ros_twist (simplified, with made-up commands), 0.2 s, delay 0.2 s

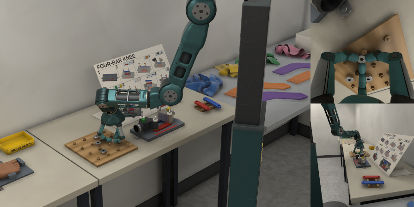R 433 -11 12, 0 0 -100, 11 99 0, 17, tips 0 -18 136, 14 8 136, -14 8 136. Base. Camera -185 1736 1052, 22 -88 -42, -97 -24 -1

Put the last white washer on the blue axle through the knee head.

twist: {linear: {x: -0.020, y: -0.070, z: 0.082}, angular: {x: 0.00, y: 0.00, z: -0.12}}
gripper: {position: 0.003}
thumb: {thumb_x: 0.000, thumb_y: 0.000, thumb_z: 0.000}
index: {index_x: 0.000, index_y: 0.000, index_z: 0.000}
middle: {middle_x: 0.000, middle_y: 0.000, middle_z: 0.000}
cmd_vel: {linear: {x: 0.000, y: 0.000}, angular: {z: 0.00}}
